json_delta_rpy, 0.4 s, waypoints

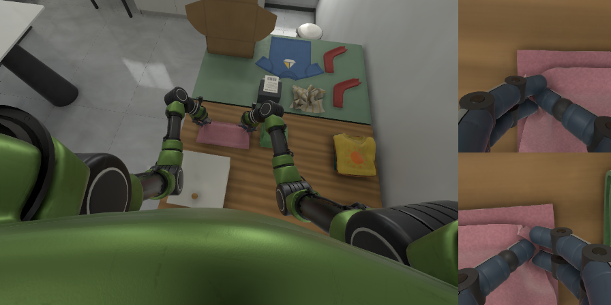R 552 -19 40, 15 3 -99, 1 -100 -3, 0, tips 0 -9 145, 12 4 146, -12 4 146. L 550 221 39, 14 -1 -99, -7 -100 0, 0, tips 0 9 143, 12 2 145, -12 -3 146. Base. Camera 88 9 871, 35 5 -93, 15 -99 0

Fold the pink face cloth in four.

{"right": {"position": {"x": 12.2, "y": 0.3, "z": -14.7}, "rotation": {"roll": -0.4, "pitch": 2.5, "yaw": -0.8}, "thumb": {"thumb_x": 0.0, "thumb_y": 29.7, "thumb_z": -18.9}, "index": {"index_x": 0.0, "index_y": -25.0, "index_z": -14.3}, "middle": {"middle_x": 0.0, "middle_y": -23.5, "middle_z": -13.8}}, "left": {"position": {"x": 12.6, "y": -0.3, "z": -14.7}, "rotation": {"roll": 0.3, "pitch": 2.4, "yaw": 1.4}, "thumb": {"thumb_x": 0.0, "thumb_y": -25.9, "thumb_z": -15.1}, "index": {"index_x": 0.0, "index_y": 21.1, "index_z": -14.1}, "middle": {"middle_x": 0.0, "middle_y": 22.9, "middle_z": -13.9}}}
